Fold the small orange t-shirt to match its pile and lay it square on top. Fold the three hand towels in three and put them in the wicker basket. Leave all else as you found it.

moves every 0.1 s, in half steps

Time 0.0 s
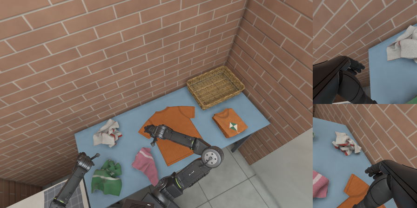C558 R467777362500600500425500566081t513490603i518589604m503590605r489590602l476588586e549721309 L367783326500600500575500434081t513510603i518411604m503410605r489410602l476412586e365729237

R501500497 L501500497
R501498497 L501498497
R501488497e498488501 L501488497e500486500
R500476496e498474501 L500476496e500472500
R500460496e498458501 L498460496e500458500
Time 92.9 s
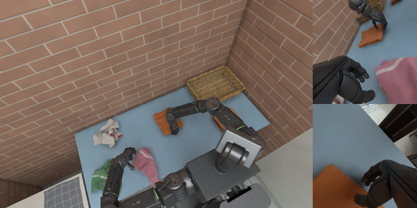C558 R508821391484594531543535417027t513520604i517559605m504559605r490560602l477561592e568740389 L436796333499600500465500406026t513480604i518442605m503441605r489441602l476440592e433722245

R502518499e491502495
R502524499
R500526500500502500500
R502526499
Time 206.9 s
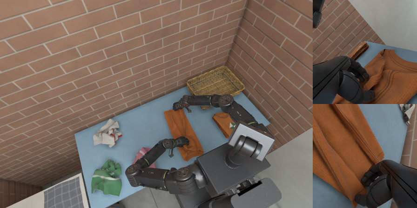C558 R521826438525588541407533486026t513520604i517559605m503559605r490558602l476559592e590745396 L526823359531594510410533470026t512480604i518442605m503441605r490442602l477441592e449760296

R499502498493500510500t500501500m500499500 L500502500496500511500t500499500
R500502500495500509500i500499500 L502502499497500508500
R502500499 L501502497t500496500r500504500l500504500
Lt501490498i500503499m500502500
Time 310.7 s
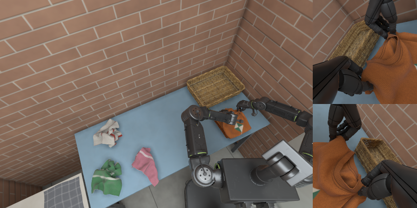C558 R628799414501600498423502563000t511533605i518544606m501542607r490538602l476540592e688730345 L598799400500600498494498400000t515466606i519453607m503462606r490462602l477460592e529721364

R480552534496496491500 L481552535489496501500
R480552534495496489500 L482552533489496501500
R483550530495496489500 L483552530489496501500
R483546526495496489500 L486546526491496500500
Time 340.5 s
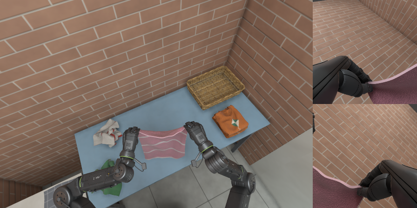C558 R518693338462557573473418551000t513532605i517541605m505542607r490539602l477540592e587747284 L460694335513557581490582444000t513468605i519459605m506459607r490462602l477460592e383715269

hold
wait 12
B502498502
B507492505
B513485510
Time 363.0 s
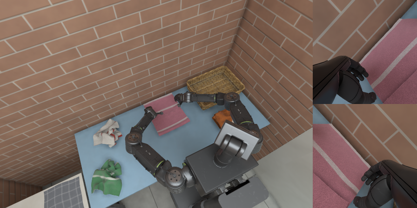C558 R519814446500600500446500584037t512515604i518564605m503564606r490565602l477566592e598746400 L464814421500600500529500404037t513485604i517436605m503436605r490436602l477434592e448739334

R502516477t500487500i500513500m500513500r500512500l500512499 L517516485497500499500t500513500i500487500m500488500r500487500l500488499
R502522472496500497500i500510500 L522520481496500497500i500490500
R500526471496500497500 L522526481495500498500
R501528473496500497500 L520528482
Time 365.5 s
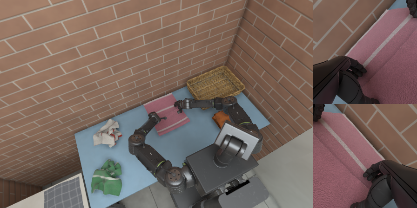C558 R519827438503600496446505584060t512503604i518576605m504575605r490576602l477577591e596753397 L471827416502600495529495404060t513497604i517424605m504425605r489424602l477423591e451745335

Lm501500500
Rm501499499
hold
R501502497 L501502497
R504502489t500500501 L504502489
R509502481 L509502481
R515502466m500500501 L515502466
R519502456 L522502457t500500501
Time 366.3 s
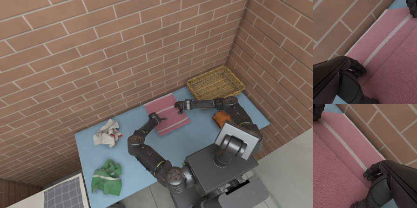C558 R520827436503600496446505584060t512503605i518576605m504575605r490576602l477577591e598753397 L472827414502600496529495404060t512497604i517424605m504424605r489424602l477423591e450746333

R523502450t501503500i500498500m499498500r500496500l500496501 L523502450
R524502447498500501500t501510500i500494500m499496500r500495500l500495501 L525502449
R525502449t501518499i500490500m500494500 L524502447m499500500
R524502447i500490500m500494500r500496500l500496500 L525502449497502499500t500499500i500503500m499501500r500504500l500504501
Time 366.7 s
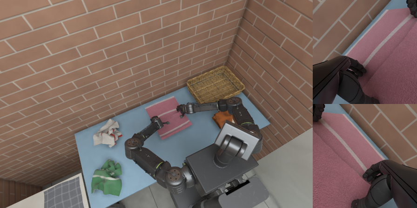C558 R524827427503600496446505584047t513512605i518571605m503573605r490571602l477572592e605754396 L476827405501600496529495404059t512496605i517424605m504424605r490424602l477423591e446746328

R525502449t501509498i500492499m500492499r500493500l500493500 L525502449t501493500i500506500m500503500r500506500l500506501
R524502447t500503499i500492500m500491500r500489500l500489500 L525502449t501487499i500509500m500504500
R524502447m500492500r500489500l500490500 L524502447t501488499i500508500m500505500r500504500l500503500
R525502449t500498500i500497500l500493500 L524502447500500500500t500493499i500506500m500506500r500506500l500504500
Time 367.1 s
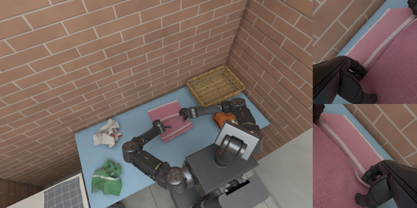C558 R528827419502600496446505584028t513521604i517561605m503563605r490561603l477562592e610755395 L480827397502600495528495404043t513485605i517432605m503428605r490430602l477429592e443747324

R524502451i500498500m500496500r500494500l500495500 L522502452i500506500m500507500r500509500l500508500
R521504455 L519502456m500507500r500509500l500508500
R516504464t500499501 L516502464t500501500r500507500l500507500
R511504473r500498500l500498500 L513504472i500502500m500504500r500505500l500505500
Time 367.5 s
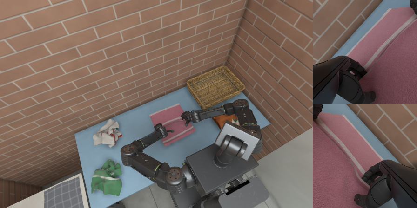C558 R531827411502600496446505584027t513520604i517560605m503559605r490556603l477557592e614757393 L483827389501600495528495404034t513483604i517437605m503435605r490440602l477438592e441749320

R508504483t500499501m500499500 L508504483i500502500
Ri500499500m500498500r500498500l500498500 Lr500502500l500502500
Ri500498500 Lm500501500r500502500l500502500
Li500501500m500501500
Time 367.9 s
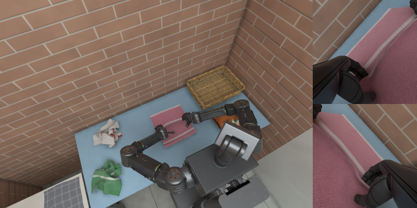C558 R532827409503600495446505584026t513519604i517559605m503558605r490554603l477555592e615757393 L484827387502600495528495404032t513483604i517439605m503438605r490444602l477442592e441749319

Rt499500500r500498499l500499500
Rm500499500 Lm500501500r500501500
R500502500l500499500 L500502500m500501500l500501500
R498504505i500499500m500499500r500499500 L499502503
R495504513 L497504508i500501500
R491504519t500501500i500499500m500499500l500499500 L494504516m500501500
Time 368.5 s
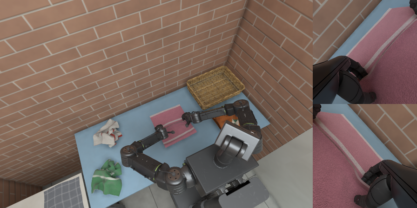C558 R531827410503600495446505584027t512518605i517558605m503557605r490552602l477554592e615757393 L483827388502600495528495404032t513484604i517440605m503439605r490444602l477443592e441749320

R490502525r500499500 L491504519
R488504526 L492504521r500501500
R490504525 L492504517
R491504519 L493504514
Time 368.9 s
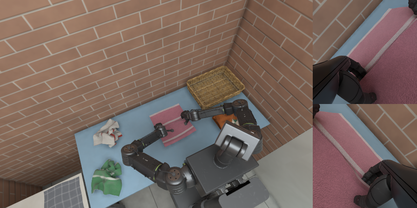C558 R530827414503600495446506584026t512517605i517557605m503556605r490552602l477553592e613757394 L482827391502600495528494404032t513485604i517441605m503440605r490445602l477443592e442749321

R495502513t500503500 L495504509
R497502508
hold
Ri500499500r500499500l500499500
Rt500504499m500499500
hold
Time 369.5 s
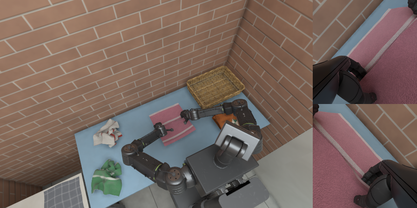C558 R529827416503600495446505584025t512518604i517556605m503555605r490551602l477552592e612756394 L482827392502600495528494404032t513485604i517441605m503440605r490445602l477443592e442749322

Rr500499500
L500502500
R500502500
hold
R500500500
L502500499
R500500500502502499500
R500500500 L499498498
R500498500
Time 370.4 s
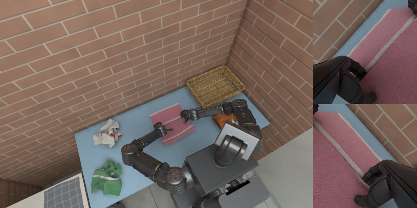C558 R529827416503600496447505584025t512519604i517556605m503555605r490551602l477552592e612756394 L481827392502600495528494404032t513485604i517440605m503440605r490445602l477443592e442749322

hold
L502500499
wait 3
Rt500502500
R501502497500498500500t500497501i500506501m500506501r499507501l500507501 Lt500503501i500495501m500495501r500494501l500495501
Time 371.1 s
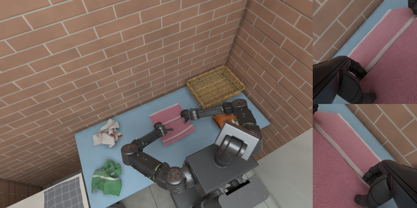C558 R529827416503600496447505585024t513519604i517556605m503555605r490551602l477552592e612756394 L482827392502600495528495404032t513485604i517440605m503440605r490445602l477443592e442748321

Rt500486501i500516501m500517501r500515502l499516501 L501504497t500511501i500486501m500486501r500484501l500486500
R501504497t500480500i500522500m500523500r500526500l499524499 Lt500516500i500481500m500482500r500479500l500480498
Rt500481499i500518499m500519499l499520497 Lt500516499i500484499m500485499l500481496
Rt500485498m500511499l501513496 Lt500513499i500491499m500489499r500487499
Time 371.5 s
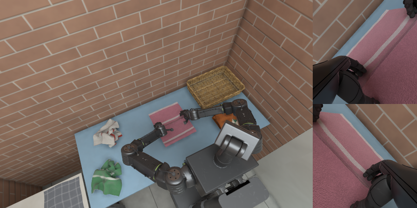C558 R529827416503600496446505584065t512500605i517578606m503578605r489576603l475577591e612756394 L482827392502600495528495404066t513500605i517421605m503422605r490425603l477421590e442749321

Rt501490498r500508499l502506497 Lt500509499m500493499r500493499
Rt501493499m500502500l501505498 Lm500495500
Rt500501500m500502500 Lt500499500
Rt500504501 Lt500496500
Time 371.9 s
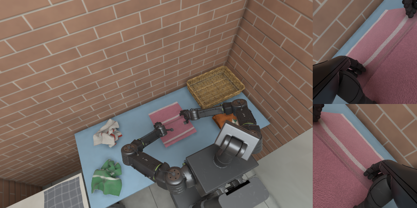C558 R529827416503600496446505584074t513494604i517580605m503581605r489581602l477581589e612756394 L482827392502600495528495404074t513505604i517419605m503417605r490419602l477419589e442749321

Lt500494501i500503500m500501500r500504500l500503502
Lt500489502i500506501m500504500r500506500l500505502
L500502500502500499500t500488501i500507500m500506500r500506500
Rt500501500 Lt500493500i500504500m500504500l500503501
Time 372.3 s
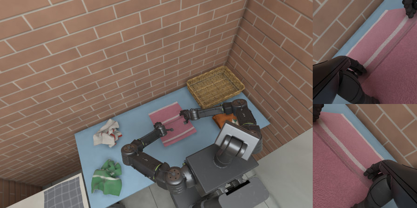C558 R529827416503600496446505584071t513497604i517580605m503581605r489581602l477582589e612756394 L482827392502600495528495404059t513495605i517425606m503421605r490425602l477426592e442749321

Lt500498500i500501500r500502500
Li500501500m500503500r500504500l500502500
Lr500504500l500502500
L501502497t500501499l500501499
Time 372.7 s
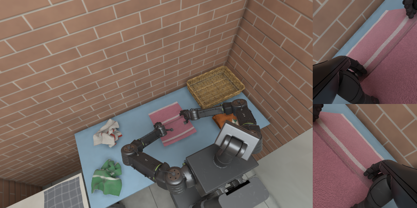C558 R529827416503600496446505584071t513497604i517580605m503581605r489581602l477582589e612756394 L481827393502600495528495404057t513494605i517427605m503424605r490429602l478430593e442749321

Rm500500501 Lr500502500l499499499
Lt500502499l499497499
Lt500501500i500501500m500502500r500502500l499499498
Lr500502500
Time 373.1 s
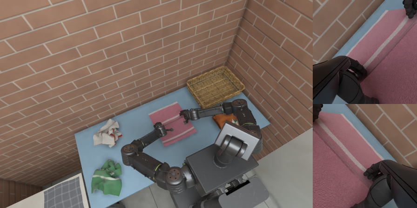C558 R529827416503600496446505584071t513497604i517580605m503581606r489581602l477582589e612756394 L482827392502600496528495404057t513496604i517427605m503425605r490431602l477431593e442749321

Lt500499500
hold
R502496499501500502500m500500499 L500496500
R502486499 L498486501501500502500i500501500m500501500r500501500l500501500
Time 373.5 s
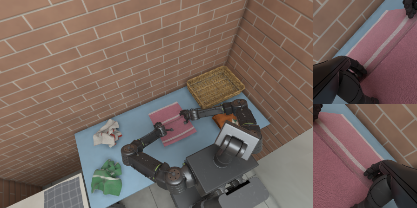C558 R529827416503600496446505584070t513497604i517580605m503581605r489581602l477582589e612756394 L481827392502600495528495404056t513495604i517427605m503426605r490432602l477430591e442749321

R501476497 L496476502
R500470496503500501500 L495470503t500502500i500497500m500498500r500492500l500496501
R502474495 L496474502503498501500t500507500i500491500m500493500r500487500l500489499
R501486497501500502500 Li500492500
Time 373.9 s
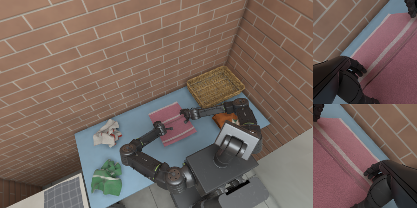C558 R529822415502600497446503584070t513498604i517580605m503581605r489581602l477582589e614755394 L481822393501600496529496404064t513498605i517422606m503422605r490423602l477423591e441747321

R502494499 Ll500493497
hold
hold
hold
R496498511503500501500t500504500i500497500m500497500r500498500l500498501 L493496510501500502500t500497500i500502500m500503500r500503500l500504501
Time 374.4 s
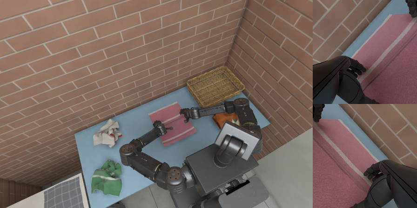C558 R529821416501600497446503584070t513498604i517580605m503581605r489581602l477582589e614754394 L481822393501600497529497404069t513502604i517420606m503419605r490419602l477421590e440746320

R491492524503502501500t500510500i500492500m500491500r500492500l500493503 L486492522t500491500i500508500m500509500r500508500l500509501
R483488543504504500500t500513500i500488500m500487500r500489500l500489503e478484510 L475486541503498501500t500488500i500511500m500512500r500512500l500512501e507482519
R479484559505504502500t500513500i500488500m500488500r500489500l500489502 L467484553504498500500t500488500i500511500m500512500r500512500l499510500e509480524
R474486567505504502500t500512500i500488500m500488500r500488500l500488500 L461484563505496502500t500489500i500511500m500512500r500512500l499508500
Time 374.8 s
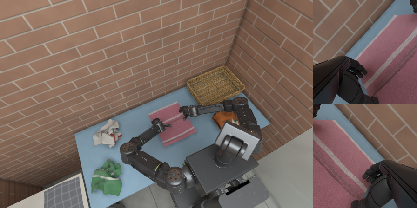C558 R527820422501600499447502585047t513510604i517569605m503569605r489571602l477571592e611753396 L477820399500600498530498405048t513491604i517430606m503431605r490431602l477434592e441744323

R474490572504504503500t499507500l500494499 L461488567t500489500i500511500m500511500r500510500l500504500
R472494573t500506500i500497500m500499500r500493500l500495500 L463494566t500495500i500503500m500501500r500505500l500501500
R474500572503504501500t500499500i500498500m500499500r500498500l500499500 L463498568503498501500t500501500i500502500m500501500l500501500
R471504571t500503500i500497500m500497500r500496500l500497500 L463504566t500498500i500503500m500502500r500502500
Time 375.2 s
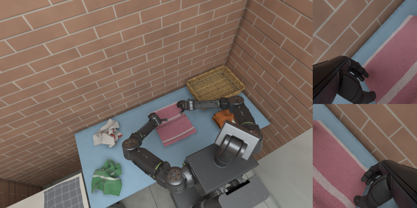C558 R522818435500600500449500586033t513517604i517562605m503563605r489562602l477563592e605752397 L470818411500600499531499405033t513483605i517438606m503437605r490439602l477438592e445743328

R473508570t500505499i500496499m500498500 L463510566503496501500t500492499i500507499l500502500
R474512567t501517496i500491498m500496499l500498500 L465514563t500498500i500503500m500502500e540504543
R478516561t499500500i500499500m500500501 L469516556t500495499i500503499m500502500e543504544
R481516549501502502500t500506499i500496500m500497500 L476516547t500501500i500498500m500501500
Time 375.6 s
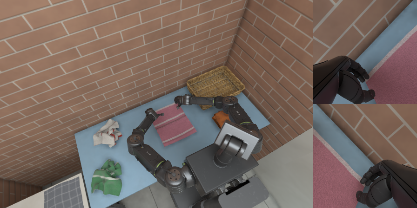C558 R518820447500600500450500586017t513527603i517555604m503559605r489559602l477561592e595752397 L464820422500600499533499406025t513479604i517443605m503441605r490441602l477439592e451744335

R486514535t499493502i500504501m500499500 L483514534t500501500
R491510519t500496501m500499500 L491510519
R497506508
R500502500502500499500
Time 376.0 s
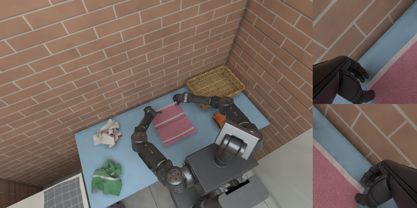C558 R516822452500600500450500587025t512521604i517558605m503559605r489559602l477561592e590753396 L462822427500600500533500406026t513480604i517441605m503442605r490441602l477439592e455746338

hold
L501500497
hold
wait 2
L499500498
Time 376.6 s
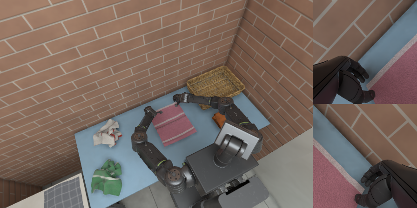C558 R516822452500600500450500587026t513520604i517559605m503559605r489559602l477561592e590753396 L462822427500600500533500406026t513480604i517441605m503442605r490441602l477439592e455746338

hold
hold
L501500497
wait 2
R502512499 L501512497
R501524502 L501522497500498500500
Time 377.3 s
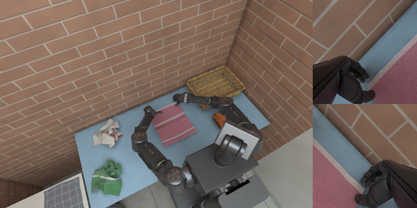C558 R516822452500600500450500587026t513520604i517559605m503559605r489559602l477561592e590753396 L462822427500600500533500406026t513480604i517441605m503442605r490441602l477439592e455746338

R501532502 L501532497
R501532502500502500500 L502532499
R500522500 L499524498
L501512497500500500500
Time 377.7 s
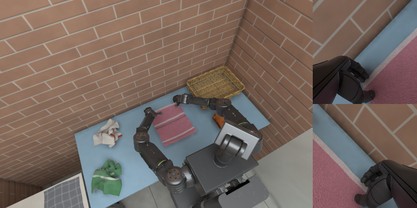C558 R516827452500600500451500587026t513520604i517559605m503559605r489559602l477561592e587755395 L461827427500600500534500406026t513480604i517441605m503442605r490441602l477439592e458749339

L501504497
hold
hold
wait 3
R501504497 L501504497
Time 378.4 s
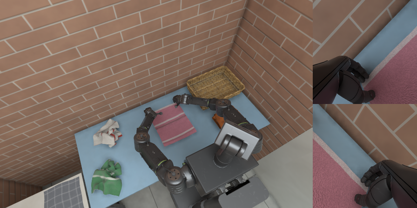C558 R516828452500600500451500587026t512520604i517559605m503558605r489559602l477561592e587755395 L461828427500600500534500406026t513480604i517441605m503442605r490441602l477439592e458749339

L501506497
L501508497t500500501
R501504497 L501508497m500499500
R502506499
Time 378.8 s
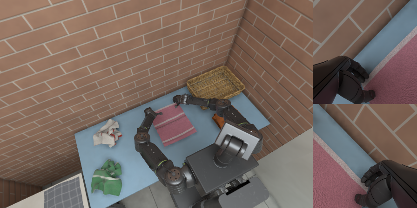C558 R516828452500600500451500587025t513521604i517559605m503559605r489559602l477561592e586756394 L462828427500600500534500406026t513480605i517441605m503442605r490441602l477439592e459750339

Rt500499501
Li501500500
Lt500501500
Ri501500500
Rt500498500 Li500501501
hold
Rt500504500i500498501m500497500r500497500l500497500 Lt500497499i500502500m500502500r500503500l500503500
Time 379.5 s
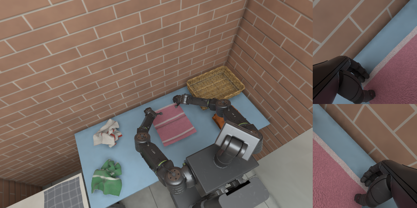C558 R516828452500600500451500587025t513521605i518559605m503558605r489559602l477561592e586756394 L462828427500600500534500406025t513480605i518442606m503441605r490441602l477439592e459750339

Rt500506500i500496500m500495500r500494500l500495500 Lt500494500i500507500m500504501r500505500l500505500
R500506500i499495500m500495500 L500506500r500505500
R498506501t500507500i500493500m500495500r500494500l500495500 Li500507500m500505500r500505500l500506500
Rt500507500m500495500r500494500l500495500 L499508503t500494500i500508500m500506500r500505500l500506500
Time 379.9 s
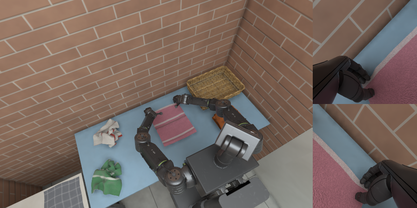C558 R516828452500600500451500587017t512524605i518554606m503553605r489553602l477556592e586756394 L462828427500600500534500406017t512476605i518447606m503446606r490447602l477445592e459750339

R499506503t500507499i500494500m500495500r500494500l500495500 Lt500493499i500507499m500506499r500505500l500506500
R499506503t500508499i500493499m500495500r500494500l500495500 L498508501t500492499i500508499m500506499r500505500l500506500
R499506503t500508499i500493499m500495500r500494500l500495500 L498508501t500497499i500508499m500506500r500505500l500506500
R499506503i500493499m500495500r500494500l500495500 L499506503m500505500r500505500l500506500
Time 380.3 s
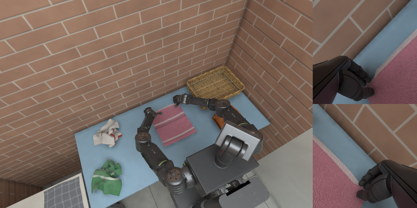C558 R515828453500600500451500587006t511529605i518548606m504547605r489545603l477550592e585756394 L461828428500600500534500406010t512475605i518454606m503452605r490453602l476452592e460750340

R499506503t501503499i500493499m500495500r500494499l500495500 Li500508498m500505500r500505500l501506500
Ri500493499m500495500r500494499l500494500 L501506502m500506499r500505500l501506500
R501506502i499493499m500494500l500494500 L500508500m500506499r500505500
Ri499494498m500494499r500498500l500495500 Li499503499m500505500r500505500
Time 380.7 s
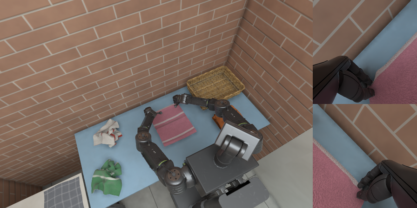C558 R515828453500600500451500587003t511527605i518543606m504543606r489539602l476543592e584756394 L461828429500600500534500406006t512477605i518460605m503458605r490459603l477459592e460750340

Rt503511497m500498498 L501506497t500494499i499503499m500500499
Rt504522493i499492497m500497497 Lt501483496i498507497m500502498
Rt505531487i498488494m501494496 Lt502474491i498512494m501505497
Rt505531486i498486494 Lt503470487i498515492m501506497
